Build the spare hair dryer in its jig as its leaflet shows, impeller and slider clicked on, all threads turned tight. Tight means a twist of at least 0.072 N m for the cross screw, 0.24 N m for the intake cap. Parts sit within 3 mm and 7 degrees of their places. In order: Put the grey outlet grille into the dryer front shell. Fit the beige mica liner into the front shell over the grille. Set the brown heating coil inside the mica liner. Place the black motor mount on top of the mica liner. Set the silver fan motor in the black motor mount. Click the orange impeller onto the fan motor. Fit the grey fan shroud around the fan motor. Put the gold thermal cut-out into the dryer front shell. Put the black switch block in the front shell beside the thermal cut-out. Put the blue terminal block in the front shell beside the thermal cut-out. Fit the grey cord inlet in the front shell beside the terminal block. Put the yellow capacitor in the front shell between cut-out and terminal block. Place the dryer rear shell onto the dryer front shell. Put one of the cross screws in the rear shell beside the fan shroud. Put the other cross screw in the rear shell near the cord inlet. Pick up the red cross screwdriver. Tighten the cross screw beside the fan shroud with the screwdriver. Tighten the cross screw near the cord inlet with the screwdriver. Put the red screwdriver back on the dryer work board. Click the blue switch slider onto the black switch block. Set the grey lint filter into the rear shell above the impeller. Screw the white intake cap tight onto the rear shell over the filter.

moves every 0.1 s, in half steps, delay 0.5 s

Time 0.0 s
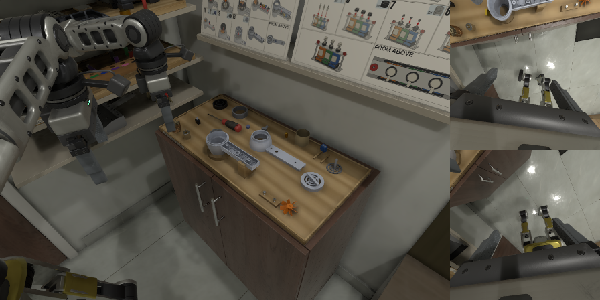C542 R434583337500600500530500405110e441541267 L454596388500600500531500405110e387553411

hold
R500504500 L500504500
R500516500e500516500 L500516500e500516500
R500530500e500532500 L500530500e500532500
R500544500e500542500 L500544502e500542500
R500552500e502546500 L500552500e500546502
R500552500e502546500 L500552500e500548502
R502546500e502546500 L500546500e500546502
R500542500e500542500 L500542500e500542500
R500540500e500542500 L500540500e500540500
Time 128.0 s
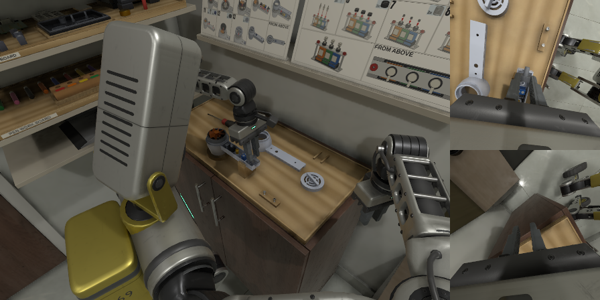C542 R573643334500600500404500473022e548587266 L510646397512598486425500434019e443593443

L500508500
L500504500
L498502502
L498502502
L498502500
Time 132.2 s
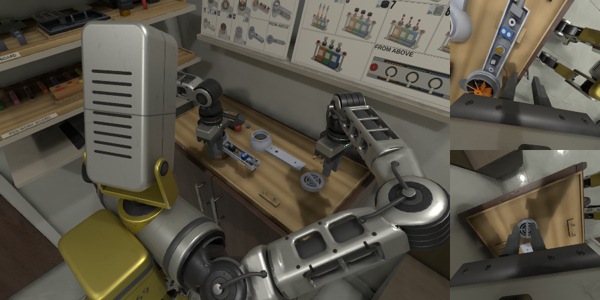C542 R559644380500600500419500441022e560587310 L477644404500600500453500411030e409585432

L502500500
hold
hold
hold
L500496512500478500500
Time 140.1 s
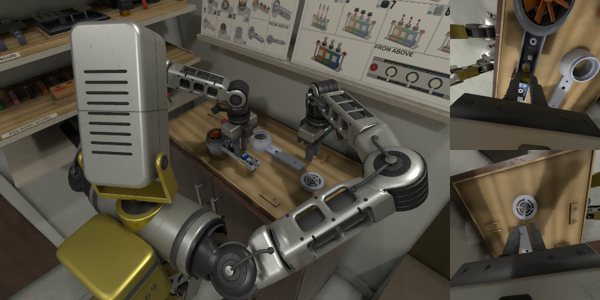C542 R553643390500600500426500433022e561587318 L501649408500600501575500566021e432575417

L502504500
L500506502
L500506502
hold
hold
L500500500500500500511
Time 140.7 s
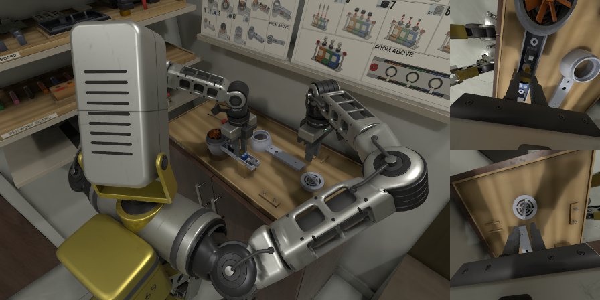C542 R553644390500600500426500433022e561587318 L501650408500600500575500566021e432576417

hold
hold
hold
R498502504500500500534 L500496500
R484514524 L494476500
R469526548 L482454498
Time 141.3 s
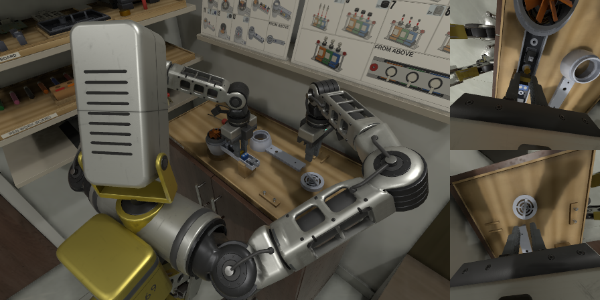C542 R553644390500600500426500433022e561587318 L500651408500600500575500566032e432576417

R455538573 L448448491
R447544587 L416450485e416462497
R441546593500502500500 L396450483
R441542593 L390448481
R447532583 L390450479
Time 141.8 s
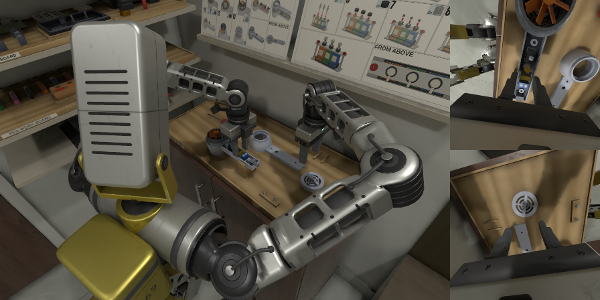C542 R550646395500600500426500433056e559588324 L499646408500600500575500566032e429574417

R457522568 L394452479
R471514546 L414462483
R482510528 L438472489
R492506514 L466486494e466500490
R498502508
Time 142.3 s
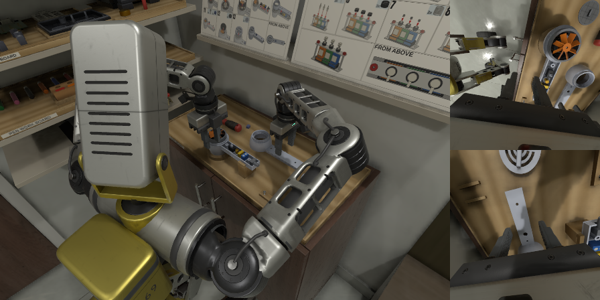C542 R535657418500600499425500434056e547595348 L473632403501600501575499566032e402567416

R500500504500500500500
hold
hold
hold
R500520498
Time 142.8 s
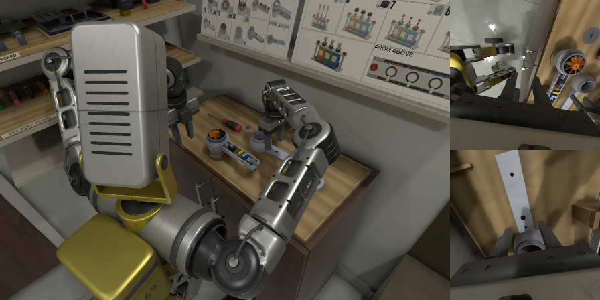C542 R531660426500600500425500434056e541598355 L459626400500600500575499566032e388567414

R500540498
R500540498e502510502
R500526500
R498514500
R500510500 L500500500
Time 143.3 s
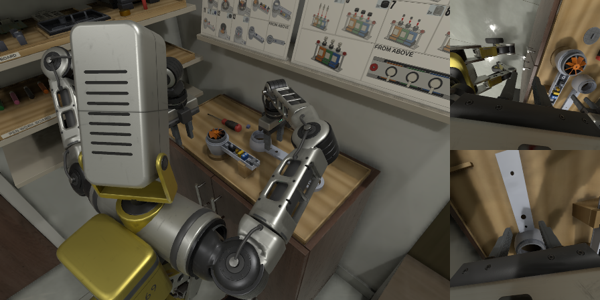C542 R531661426500600500425500434056e541599355 L459626400500600500575500566032e388567414

hold
hold
R500500500500500500470
hold
hold
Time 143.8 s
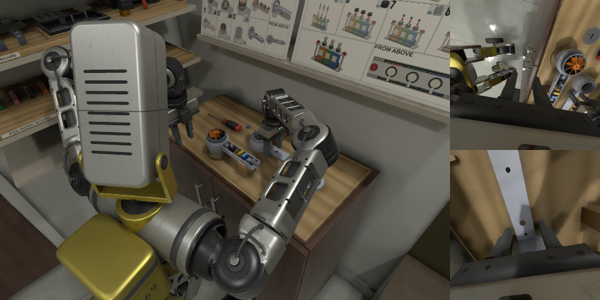C542 R530668426500600500425500434056e541601355 L459626400500600500575500566032e388567414

hold
hold
hold
R488474500
R472444502
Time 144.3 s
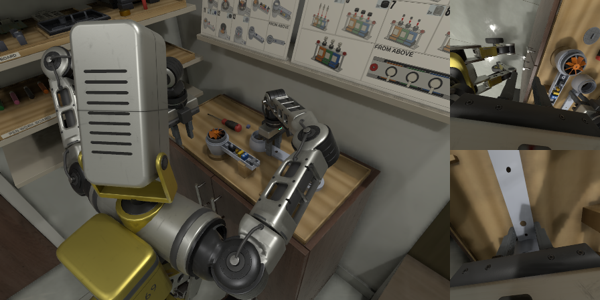C542 R531668426500600500425500434038e541601355 L459626400500600500575500566032e388567414

R448420503
R430410503
R420406503
R418412503
R422440503
R432470503
R450492503
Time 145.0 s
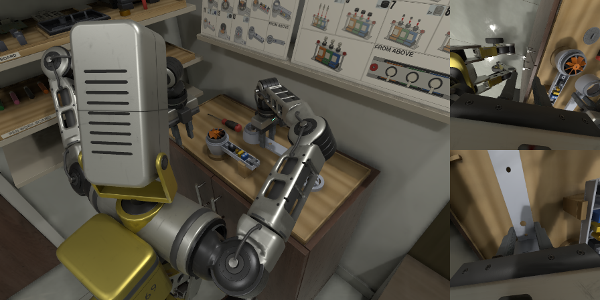C542 R521653426500600500425500434038e537593356 L459626400500600500575500566032e388567414

R468504502
R484508500
R494510500
R500508500
R500506500
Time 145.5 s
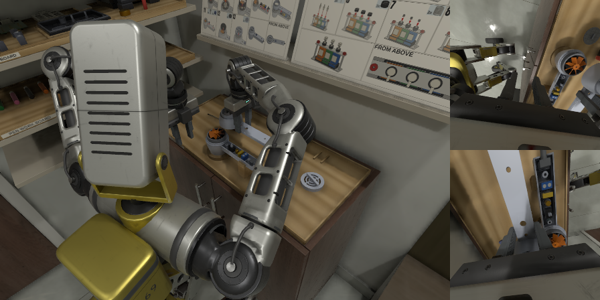C542 R502639427500600500425500434038e526587359 L459626400500600500575500566032e388567414

hold
hold
hold
R484500486
R466500470
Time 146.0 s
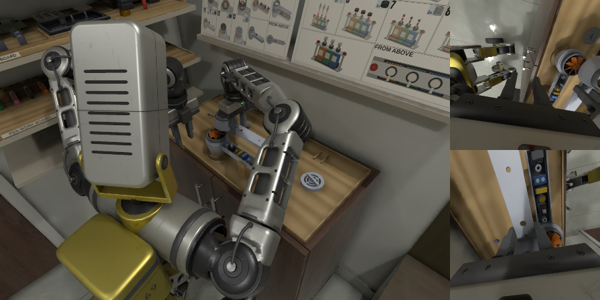C542 R500641427500600500425500434038e526588360 L459626400500600500575500566032e388567414

R460498464e504476484
R464500466
R474514478
R486528488
R496534496
R500532500
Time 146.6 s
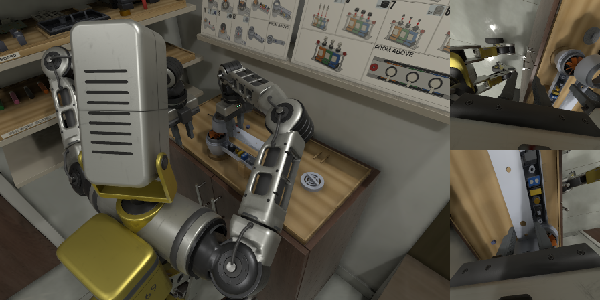C542 R495642423500600500425500434038e527585358 L459626400500600500575500566032e388567414

R502520500
R502510500
R500504502
hold
R498500500
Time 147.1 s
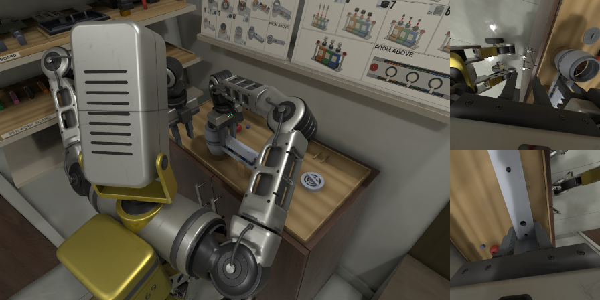C542 R490647419500600500425500434038e528586358 L459626400500600500575500566032e388567414

hold
R500500498
hold
R500502500
R500504500
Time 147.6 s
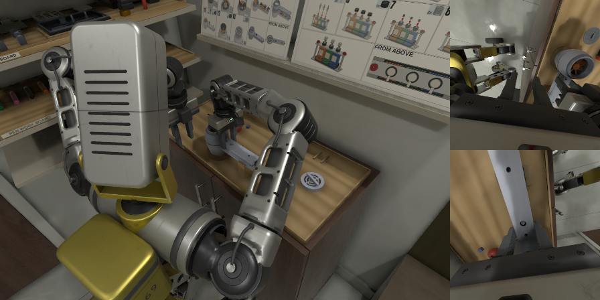C542 R490650419500600500425500434038e528586358 L459626400500600500575500566032e388567414

R500504500
R500502500
hold
hold
R500500500500500500512
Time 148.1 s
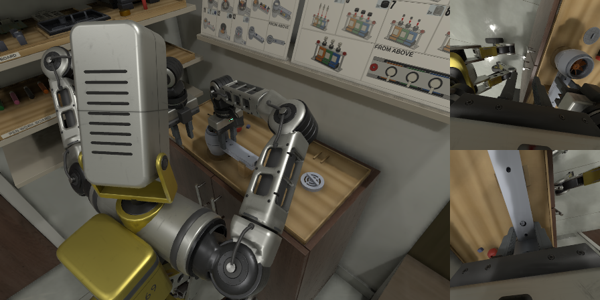C542 R490650419500600500425500434038e528586358 L459626400500600500575500566032e388567414

hold
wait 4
R502488498
R506468496
R522460482
R550474459
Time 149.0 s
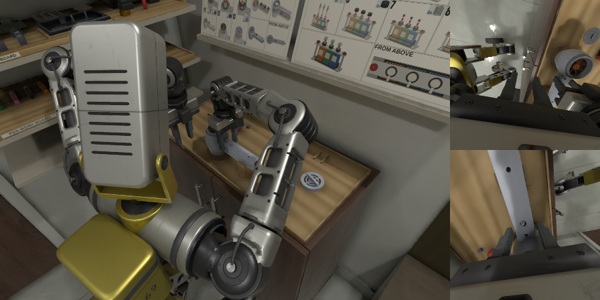C542 R490650419500600500425500434050e528587358 L459626400500600500575500566032e388567414

R575490439 L514506494500504500492
R591498427 L538520484500510500500
R597498421e577490413 L564534471500516500500
R597498419e571494407 L584544463500522500500
R597500419e565504405 L594550457500526500500
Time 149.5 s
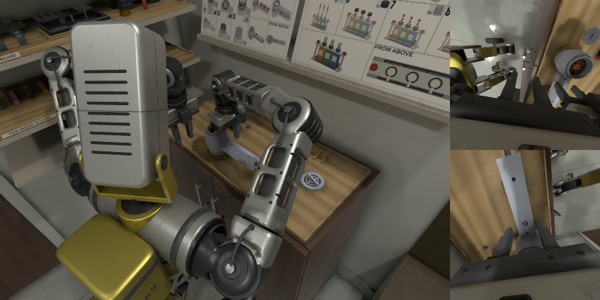C542 R496644415500600500425500434050e533583353 L459626400500600500575500566032e388567414

R597500421e559512401 L598552457500528500500
R597500421e549516399 L598552457500526498500
R597498419e541520400 L598552457500526498500
R597500419e535526400 L598552455500526498500
R597500421 L600550457500526498500
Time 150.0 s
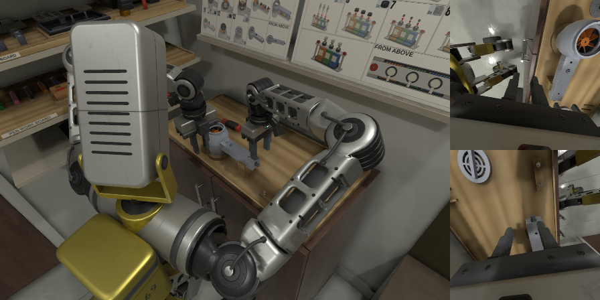C542 R521644394500600501425500434050e553582329 L476635393499600500585500553024e409565414

R595500421 L592548459498526498500
R595498423 L578542465498522498500
R583498431 L558530475500516498500
R565500445 L538518486502510498500e534516478
R542500468 L520510492e518506486
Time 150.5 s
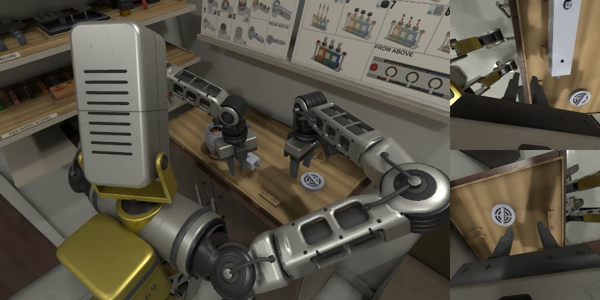C542 R547644372500600500425500434050e564588302 L502649381500600500595500531024e440572409

R518498486 L510506496500502500500e510504494
R504498498 L506502500e504502498
hold
hold
L500500500
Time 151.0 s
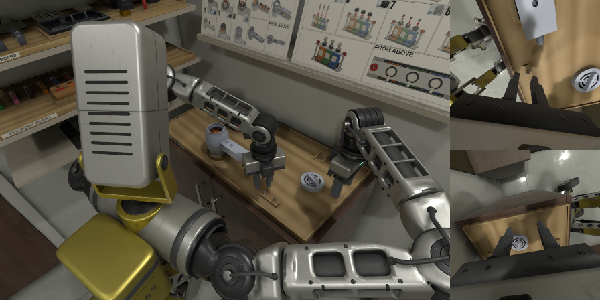C542 R566644356499600500425500434050e566597285 L516656375500600500598500518024e453580404

hold
L500510500
L500528500
L500536500
L500530500
L500520500
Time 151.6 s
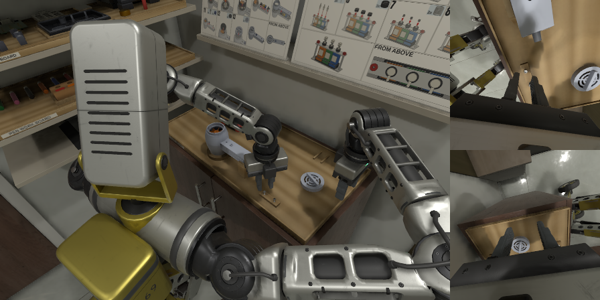C542 R567643356500600500425500434050e566597285 L517657375500600500598500518024e454580403

L500512500
hold
hold
L500500500500500500482
hold
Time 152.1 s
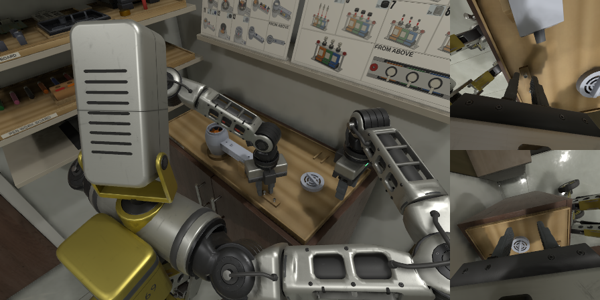C542 R567643356500600500425500434050e566597285 L517664375500600500598500518024e456583404

hold
hold
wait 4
L500500500500500500497
hold
hold
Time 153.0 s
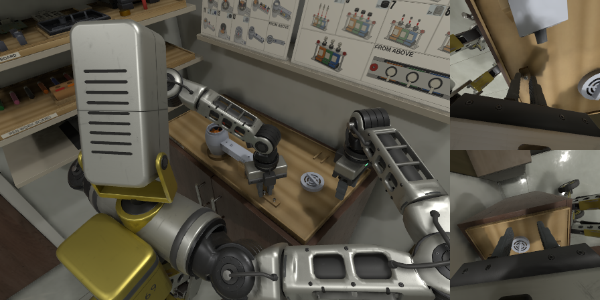C542 R567643356500600500425500434050e566597285 L517664375500600500598500518008e456584404

L498474504
L496446510500498500500
R500500500 L486424526500492500500e462462508
L474418542500484500500e448456515
L463418560500478500500e438460523
L457426570500476500500e432468527
L453442581500472500500e430476531
L449458587500470502500e430484531
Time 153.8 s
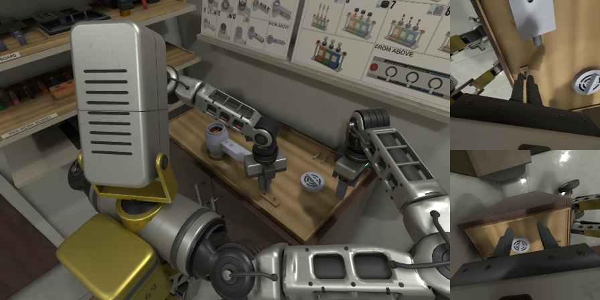C542 R567643356500600500425500434050e566597285 L515655377500600500598500520008e452579405

L445470593500468502500e432490529
L445476593500468500500e434494527
L449478587500470500500
L455482577500474502500
L469492556500480502500
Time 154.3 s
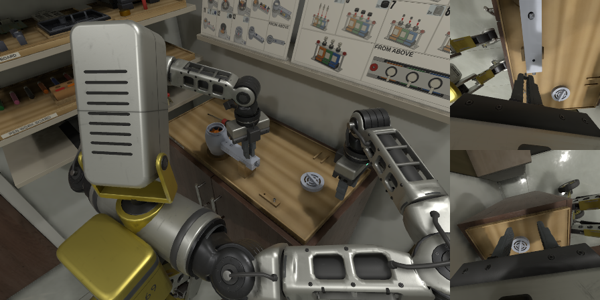C542 R567643356500600500425500434050e566597285 L504637397500600500590500543008e434571412

L480506534502488500500
L490528516502494500500
L496544506
L500542502
L500528500e504504502
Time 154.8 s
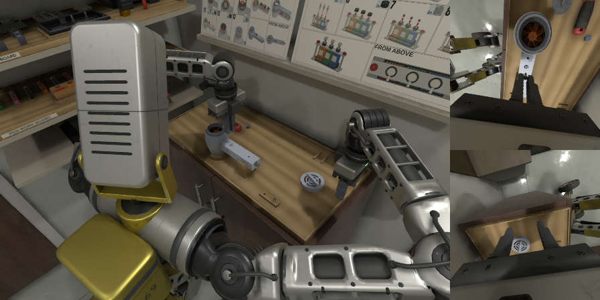C542 R567643356500600500425500434050e566597285 L491632418500600499577500564008e419571418

L500516498
L500510500
L500508500
L500506500
hold
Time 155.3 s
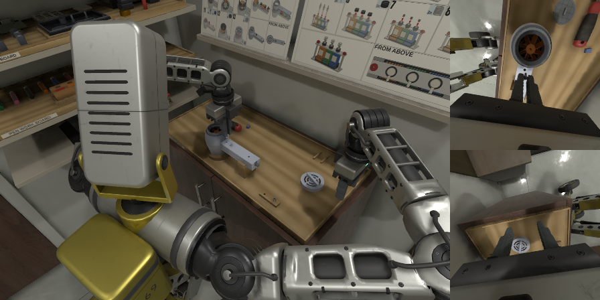C542 R567643356500600500425500434050e566597285 L490640420500600500575500566008e419574420

hold
hold
L500502500
L500506498
L500510498
